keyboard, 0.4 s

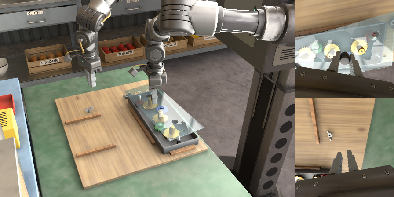R -236 679 1134, 0 100 0, -62 0 78, 16. L 27 696 1042, 0 100 0, -2 0 100, 25. Base. Camera 791, 0 56 83, 100 0 0

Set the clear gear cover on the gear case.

L> d2 f1 w3 e4 x25
